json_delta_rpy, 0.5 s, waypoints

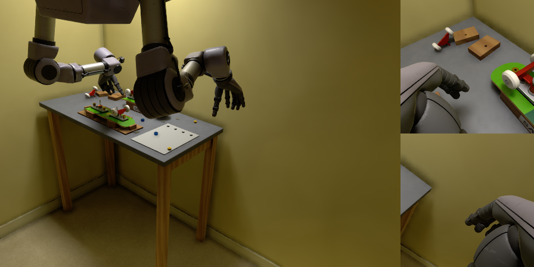R 307 -329 1006, 0 0 -100, 100 0 0, 96, tips 15 -12 123, 26 105 124, 5 106 125, -16 106 122, -40 102 103. L 358 329 901, 32 -27 -91, -19 -96 22, 96, tips 15 12 123, 26 -106 124, 5 -106 125, -11 -40 66, -27 -38 59. Base. Camera -538 -778 1348, 76 49 -43, 57 -82 8

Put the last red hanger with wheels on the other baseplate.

{"right": {"position": {"x": -0.2, "y": 0.1, "z": -0.1}, "rotation": {"roll": 0.0, "pitch": 0.1, "yaw": 0.0}}, "left": {"position": {"x": 5.5, "y": 6.9, "z": -4.1}, "rotation": {"roll": -0.3, "pitch": 1.5, "yaw": 4.5}, "thumb": {"thumb_x": -0.1, "thumb_y": 0.0, "thumb_z": 0.1}, "index": {"index_x": 0.3, "index_y": 0.1, "index_z": 0.1}, "middle": {"middle_x": 0.0, "middle_y": -0.8, "middle_z": -0.1}, "ring": {"ring_x": -0.1, "ring_y": 0.0, "ring_z": 0.1}, "little": {"little_x": -0.1, "little_y": 0.0, "little_z": 0.1}}}
